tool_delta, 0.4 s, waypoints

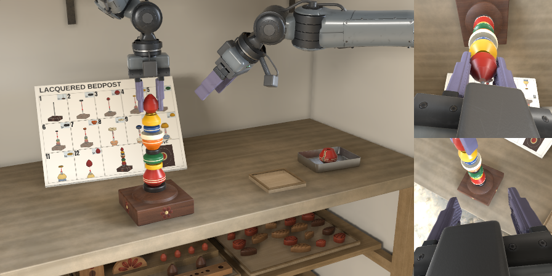R 5 245 1139, -62 71 33, 47 1 88, 72. L -140 293 1184, 0 100 0, -98 0 -20, 36. Base. Camera 566, 0 30 95, 100 2 0

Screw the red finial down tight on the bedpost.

R500500500 L500500500500500523540 B500500500
